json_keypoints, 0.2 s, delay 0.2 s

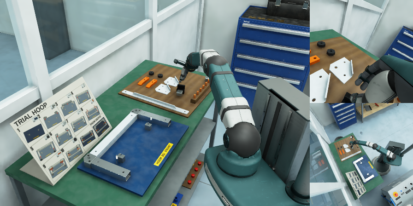R -64 -792 920, 28 -19 -94, -58 -82 0, 18, tips 15 30 124, 21 63 126, 4 63 125. Base. Camera 554 598 1746, -26 -79 -55, -95 31 1
{"arm": {"points": [-97.2, -768.8, 1032.8, -53.2, -776.6, 919.8, -75.2, -807.8, 919.9], "thumb": [15.1, 30.2, 124.2], "index": [21.2, 63.3, 125.7], "middle": [4.1, 63.4, 124.9]}, "base": [0.0, 0.0, 0.000]}

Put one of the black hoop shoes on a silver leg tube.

{"arm": {"points": [-97.5, -769.0, 1027.7, -53.6, -776.7, 914.7, -75.6, -807.9, 914.7], "thumb": [15.0, 30.6, 124.5], "index": [21.1, 63.1, 125.8], "middle": [4.1, 64.0, 125.2]}}
